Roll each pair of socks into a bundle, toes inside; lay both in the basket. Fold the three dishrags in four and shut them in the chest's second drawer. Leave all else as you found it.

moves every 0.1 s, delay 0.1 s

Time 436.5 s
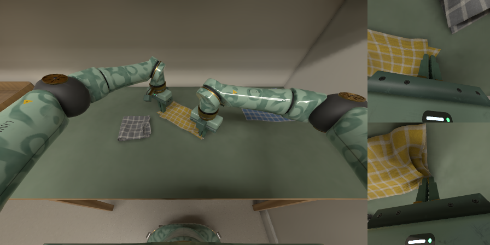C550 R522610328500600500580500441004e588548301 L474609366500600500420500560004e434540307 E500550

hold
hold
hold
R500498499 L499498501
R500494499 L499494501
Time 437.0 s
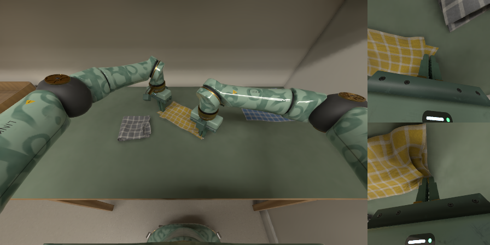C550 R522610328500600500580500441004e588548301 L474609367500600500420500560004e435540307 E500550

R500491500 L500492501
R501490499 L501491499
R502493498 L503494495
R503496497 L504497491
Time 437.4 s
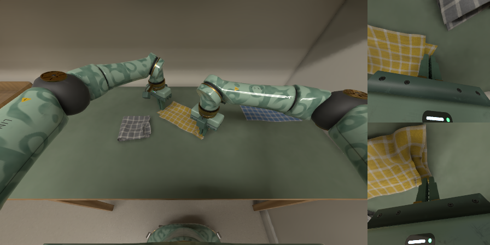C550 R522607328500600500580500441004e589546300 L474606367500600500420500560004e435539307 E500550

R504497497 L505498488
R504496496500500499500 L505498488
R504496496 L506498488500500501500
R504497496 L505498489
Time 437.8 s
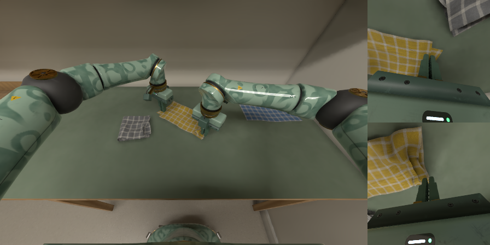C550 R524605326500600500580500440004e590545300 L476605362500600501420500560004e431537306 E500550

L504499492
R501499499
hold
hold
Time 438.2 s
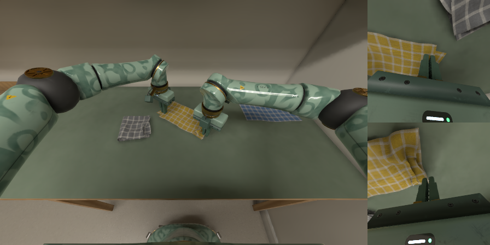C550 R525605326500600500580500440004e591544300 L477605360499600501420499559004e430537306 E500550

R499504500 L500502499
R497508500 L501505498499500499500
R496510501 L501507498
R497509501 L501506498
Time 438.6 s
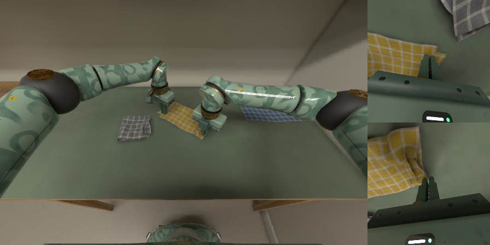C550 R524607326501600500580499441004e591545300 L477607360500600500420500559004e430537306 E500550

R498505500500500501500 L501503499
L501501499
hold
R500500499
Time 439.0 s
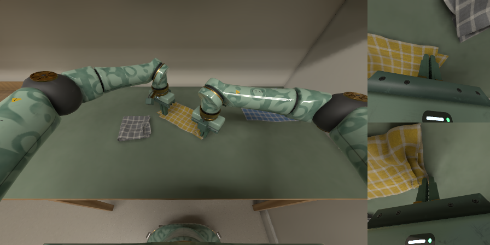C550 R523609326500600500580500440004e590547300 L478608359500600500420500559004e430539306 E500550

hold
R500501500 L500500499
R500501500 L500501499
R500502499 L500502500
R500502499 L500502500
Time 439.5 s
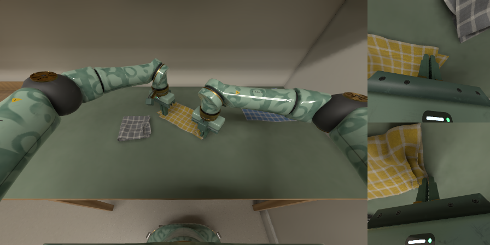C550 R523610326500600500580500440004e590547300 L478608359500600500420500559004e430539306 E500550

R500502500
R500502500
R500503499
L499502500
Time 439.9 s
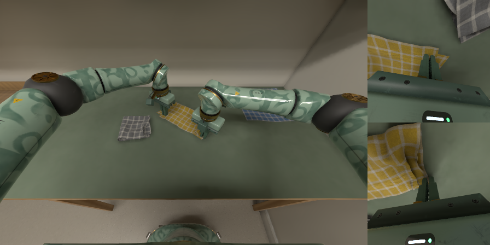C550 R523610326500600500580500441004e590548300 L478609359500600500420500559004e430539306 E500550

R500502500 L499502501
L498501503
L497501505
L497502506
L497501505
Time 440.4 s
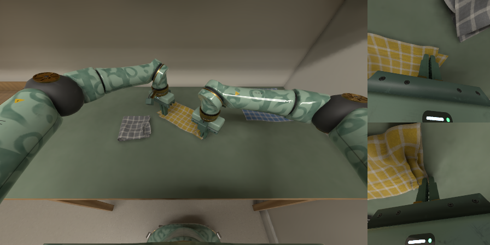C550 R523610326500600500580500441004e590548300 L477609360500600499420501559003e431539306 E500550

L496501505
L496502505
L496502505
L497501506
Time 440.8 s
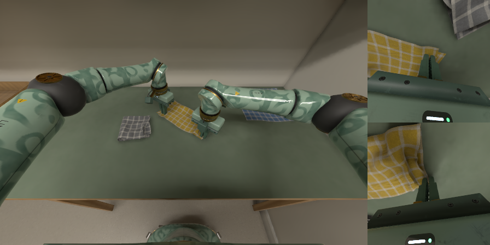C550 R523610326500600500580500441004e590548300 L476609362500600499420501559003e432540307 E500550

L497502506
L497502505
L496501505
L496502506
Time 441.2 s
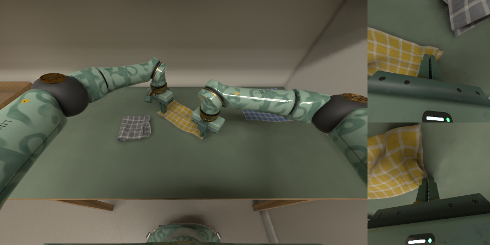C550 R523610327500600500580500441004e590548300 L475609364500600499420501560003e433540307 E500550

L497502506
L497501505
L497501505
L497501504
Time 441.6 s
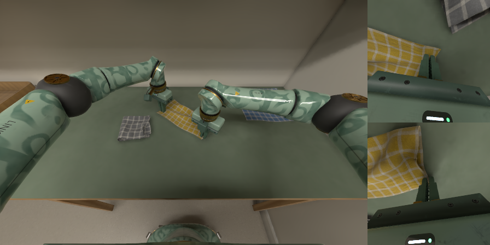C550 R523610327500600500580500441004e590548300 L474609366500600499420501560003e435540307 E500550

hold
hold
hold
R500496499 L499495501
R500489499 L499489501
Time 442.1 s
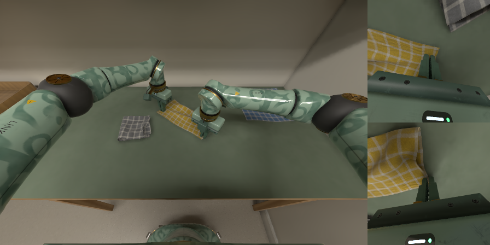C550 R523610326500600500580500441004e590548300 L474609367500600499420501560003e436540307 E500550

R500485500 L499485500
R500485499501500500504 L500485499500499500505
R498489500502499502500 L499489497499492500500
R495493501503497505504 L498493496499485500506
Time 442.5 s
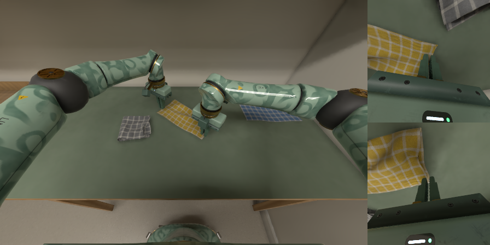C550 R523604326499600501580501441006e590545300 L474603367500600499419500558007e435537307 E500550

R494496501503496507500 L497496495498482500500
R493496501503497507500 L497496495498481499503
R493496500503497507500 L497496495498481499500
R493496500503497507504 L497497495499482500503
